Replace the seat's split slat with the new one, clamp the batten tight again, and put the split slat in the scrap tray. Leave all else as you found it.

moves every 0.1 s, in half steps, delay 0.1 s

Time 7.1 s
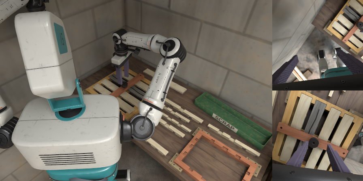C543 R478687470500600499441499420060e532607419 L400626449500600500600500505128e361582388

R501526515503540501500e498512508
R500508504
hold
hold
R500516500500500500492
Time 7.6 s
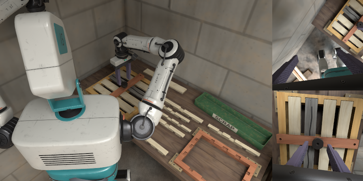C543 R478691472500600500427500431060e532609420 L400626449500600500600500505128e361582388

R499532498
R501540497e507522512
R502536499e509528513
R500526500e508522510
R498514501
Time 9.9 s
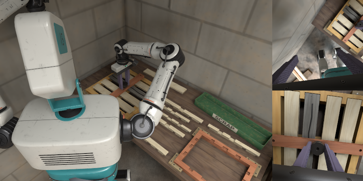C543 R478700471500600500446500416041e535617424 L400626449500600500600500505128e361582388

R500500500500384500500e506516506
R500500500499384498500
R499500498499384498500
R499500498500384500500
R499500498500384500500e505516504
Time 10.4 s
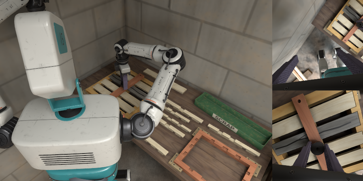C543 R478700472500600500551500414041e537623425 L400626449500600500600500505128e361582388

R499500498500384500500
R499500498500384500500
R499500498499386498500e502512504
R501500497499386498500
R501500497499384498500
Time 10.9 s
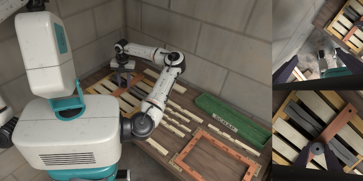C543 R478700472500600500600500505041e538627426 L400626449500600500600500505128e361582388

R501500497499392498510e501508502
R503500496499432498508
hold
hold
R500500500500500500500
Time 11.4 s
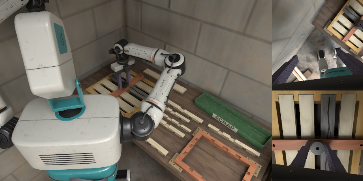C543 R478700471500600500578500563049e539628427 L400626449500600500600500505128e361582388

R498500501
hold
hold
R500500500500550500500
R500500500502598499500
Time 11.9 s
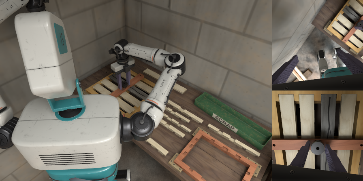C543 R478700471500600500586500551049e538628427 L400626449500600500600500505128e361582388

R500500500502614499500e494480497
R500500500500616500500
R500500500498618501500
R501500502500618500500
R500500500500616500500e495482496
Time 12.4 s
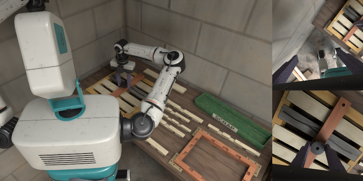C543 R478700472500600500584499446049e537624426 L400626449500600500600500505128e361582388

R499500498501616502500
R500498500503616501500
R500500500500616500500e491482496
R498500501500616500500
R500500500500618500500e490478494
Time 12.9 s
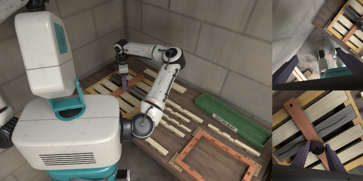C543 R478700471500600500491500400049e535619425 L400626449500600500600500505128e361582388

R500500500501618502500
R500500500500616500500
R500500500500616500500e487476493
R500498500500616500500e495488496
R500498500500616500500
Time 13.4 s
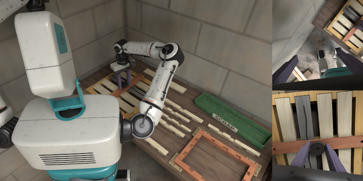C543 R478700471500600500407500464049e533614423 L400626449500600500600500505128e361582388

R501500502500616500500e499498498 L500500500
R500500500502616499500e499498498
R500500500500616500500e503502501
R500500500500616500500e500500500
R500502500500618500500e500502500
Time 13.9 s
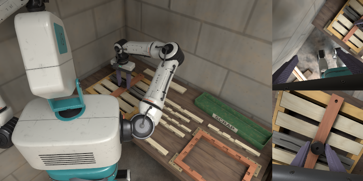C543 R478700472500600500425500567049e533614423 L400626449500600500600500505128e361582388

R500500500500618500500e500500500
R500500500500616500500
R500500500500616500500
R499500498500608500460
R500500500500568500460
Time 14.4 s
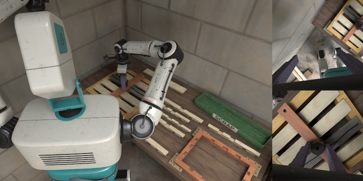C543 R478700471500600500524500597049e531611422 L400626449500600500600500505128e361582388

R500500500500524500460
hold
R500500500500500500460
R500500500500500500490
R500500500500490500490
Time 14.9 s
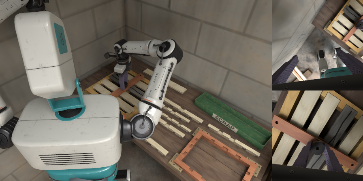C543 R478700472500600500534500594041e530610422 L400626449500600500600500505128e361582388

R500500500500450500490
R500500500500406500500
R500500500500386500500
R500500500499382498500
R500500500499382498500e508520507
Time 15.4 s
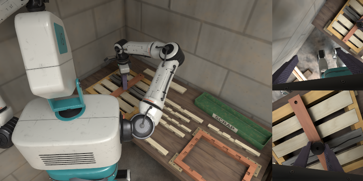C543 R478700472500600500455500589041e534615424 L400626449500600500600500505128e361582388

R500500500500382500500
R500500500500382500500
R500500500499382498500
R500500500499382498500e505514504
R500500500499382498500
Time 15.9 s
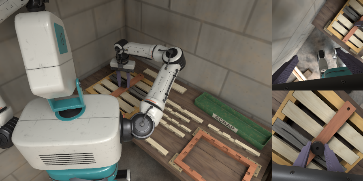C543 R478700472500600500400500499041e536621425 L400626449500600500600500505128e361582388

R500500500499382498500
R500500500499382498500
R500500500500382500500e504512503
R500500500500382500500
R500500500500380500500
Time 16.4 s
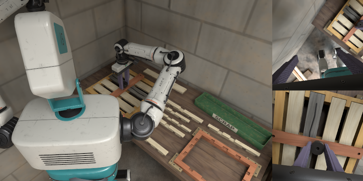C543 R478700472500600500457500410041e538625426 L400626449500600500600500505128e361582388

R500500500500380500500
R500500500500382500500e502512504
R500500500500382500500
R500500500500382500500
R500500500500382500500e503510501
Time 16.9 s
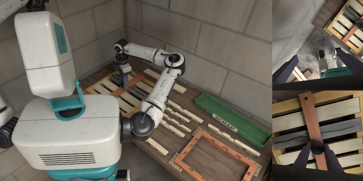C543 R478700472500600500563500422041e539630427 L400626449500600500600500505128e361582388

R500500500500382500500
R500500500500382500500
R500500500500382500500
R500500500500382500500e503506501
R500500500500382500500
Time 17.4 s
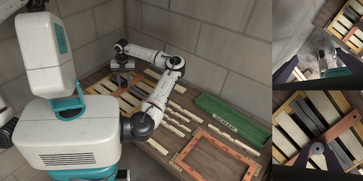C543 R478700472500600500598500522041e539632427 L400626449500600500600500505128e361582388

R500500500500390500510
R500500500500430500508
hold
R500500500500496500500
hold
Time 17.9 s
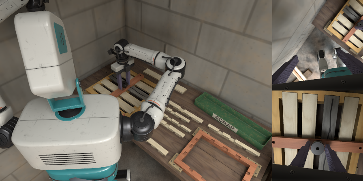C543 R478700472500600500573500569049e539634428 L400626449500600500600500505128e361582388

hold
R500500500500550500500
R500500500500600500500e498484496
R500500500500616500500
R500498500500618500500
R500500500500618500500
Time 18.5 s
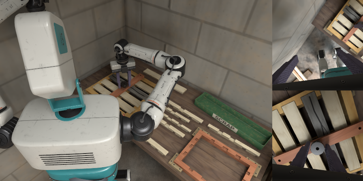C543 R478700471500600500600500506049e539631427 L400626449500600500600500505128e361582388

R500500500500618500500
R500500500501618502500e498484496
R500500500501618502500
R499500498500618500500
R499500498500618500500
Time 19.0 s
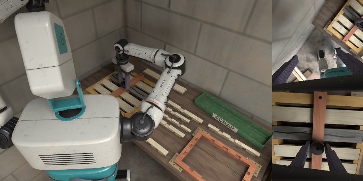C543 R478700472500600500549500413049e538628427 L400626449500600500600500505128e361582388

R500500500500616500500e495486498
R500500500500616500500
R500498500501618502500
R500500500501618502500e497482495
R501500502500618500500
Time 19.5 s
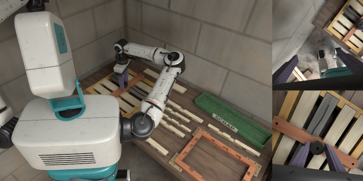C543 R478700471500600500443500417049e538624426 L400626449500600500600500505128e361582388

R500500500500618500500
R500500500500618500500
R500500500500616500500e491478496
R500500500500616500500
R500498500500618500500
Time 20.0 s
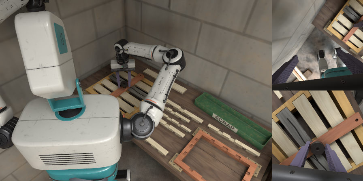C543 R478700472500600500401500514049e536619425 L400626449500600500600500505128e361582388

R500500500500618500500
R500500500500618500500e487476493
R500500500500618500500
R500500500500618500500
R500500500500616500500
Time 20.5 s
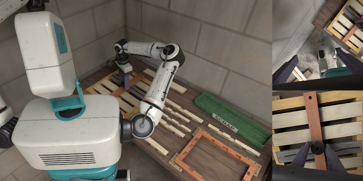C543 R478700472500600500469500595049e533614423 L400626449500600500600500505128e361582388

R500498500500608500460
R499500498500568500460
R500500500499524498460
R500500500500504500460
R500500500500492500490
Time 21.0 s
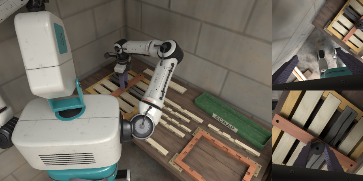C543 R478700471500600500532500595041e531611422 L400626449500600500600500505128e361582388

R500500500500450500490
R500500500500406500490e509514504
R500500500500386500500
R500500500500382500500
R500500500499380498500
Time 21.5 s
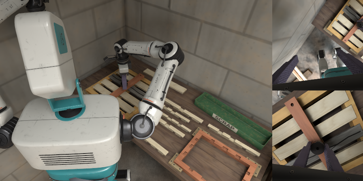C543 R478700472500600500464500593041e534615423 L400626449500600500600500505128e361582388

R500500500499382498500
R499500498500382500500
R499500498499382498500e506518506
R499500498499382498500
R500500500499382498500
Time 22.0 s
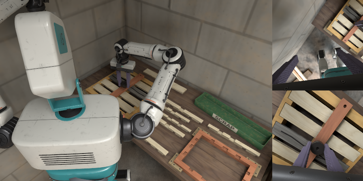C543 R478700472500600500400500508041e537621425 L400626449500600500600500505128e361582388

R502500499499380498500e503516505
R502500499499382498500
R502500499499382498500
R502500499500382500500e504510503
R502500499500382500500
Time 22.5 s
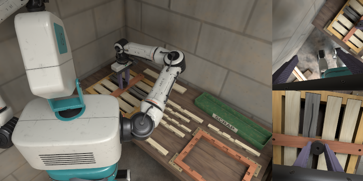C543 R478700472499600500449500414041e538626426 L400626449500600500600500505128e361582388

R502500499501382497500
R502500499502382499500
R502500499500382500500
R502500499500382500500e503508501
R502500499500382500500
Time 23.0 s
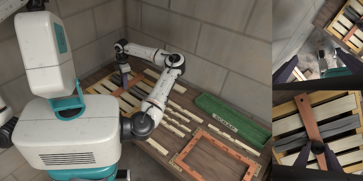C543 R478699471500600500555500417041e539629427 L400626449500600500600500505128e361582388

R502500499500382500500
R502500499500382500500
R500500500500380500500e501508502
R500500500500380500500
R500500500500382500500
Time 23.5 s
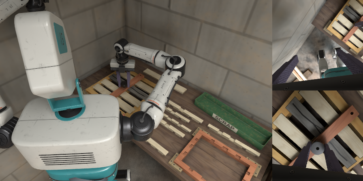C543 R478699471500600500599500514041e539632428 L400626449500600500600500505128e361582388

R500500500500390500510
R500500500500432500508
R500500500500476500500
hold
hold
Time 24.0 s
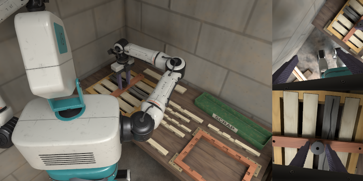C543 R478699471500600500571500570051e539634428 L400626449500600500600500505128e361582388

hold
hold
hold
hold
hold
R500500500500548500500e499490498
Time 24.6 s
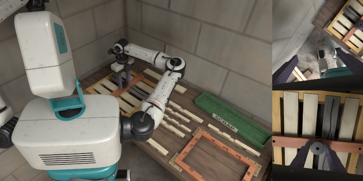C543 R478699471500600500571500570049e539634428 L400626449500600500600500505128e361582388

R500500500500598500500
R500500500500618500500
R500500500500618500500e498486496
R500500500500618500500
R500500500500618500500
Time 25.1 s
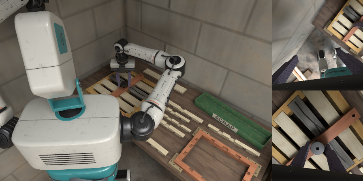C543 R478699471500600500597500475049e539631427 L400626449500600500600500505128e361582388

R500500500500618500500
R500500500501618502500e498484496
R500500500501618502500
R500500500500618500500
R499502498500618500500
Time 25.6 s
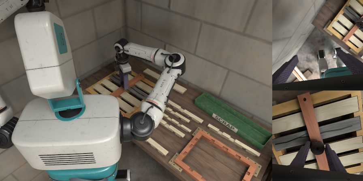C543 R478700471500600500520500402049e538628427 L400626449500600500600500505128e361582388

R500500500500618500500e495482496
R500498500500618500500
R500498500500618500500
R500500500500618500500
R500502500500618500500
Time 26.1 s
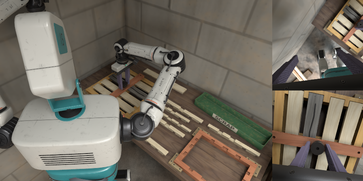C543 R478700471500600499420500439049e537624426 L400626449500600500600500505128e361582388

R500500500502618499500e494478494
R500500500502618499500
R500500500500618500500
R500500500500618500500
R500498500500618500500e489474492
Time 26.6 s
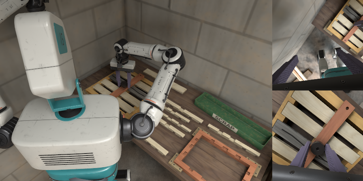C543 R478700471500600500411500545049e535619425 L400626449500600500600500505128e361582388

R500500500500618500500
R500500500500618500500
R500500500500618500500
R500500500500618500500
R500500500500608500460
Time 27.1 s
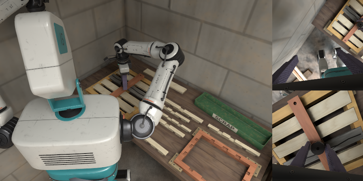C543 R478700472500600500502500600049e532613423 L400626449500600500600500505128e361582388

R500500500500568500460
R500500500500524500460
hold
hold
hold
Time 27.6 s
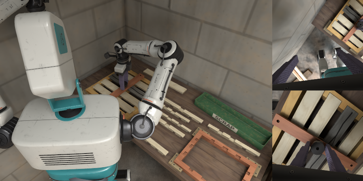C543 R478700471500600500531500595041e531611422 L400626449500600500600500505128e361582388

R500500500500500500490
R500500500500500500490
R500500500500492500490
R500500500500450500500e503504501
R500500500500406500500
R500500500500386500500
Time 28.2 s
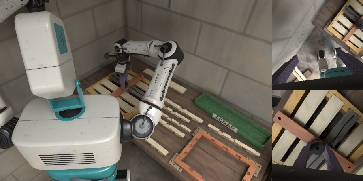C543 R478700471500600500506500600041e532613423 L400626449500600500600500505128e361582388

R500500500500382500500
R500500500500382500500
R500500500500382500500
R500500500500382500500e508512502
R500500500500382500500
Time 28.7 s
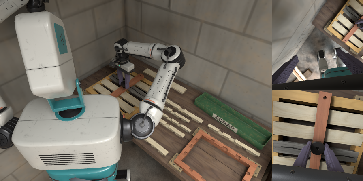C543 R478700472500600500413500550041e535619424 L400626449500600500600500505128e361582388

R500500500500382500500
R500500500500382500500
R500500500500382500500
R500500500500382500500
R502500499500382500500e505512502
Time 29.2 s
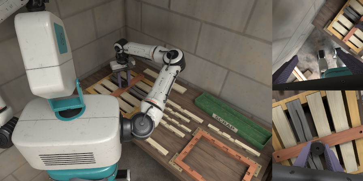C543 R478699472500600500417500444041e537624426 L400626449500600500600500505128e361582388

R502500499500380500500
R502500499500380500500
R502500499500382500500
R502500499500382500500e504512503
R502500499500382500500
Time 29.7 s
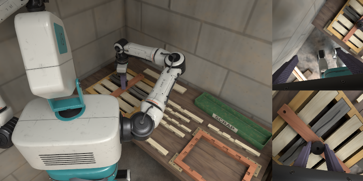C543 R478699471500600500515500401041e539628427 L400626449500600500600500505128e361582388

R502500499500382500500
R502500499500382500500e501508502
R502500499500382500500
R500500500500382500500
R500500500499382498500
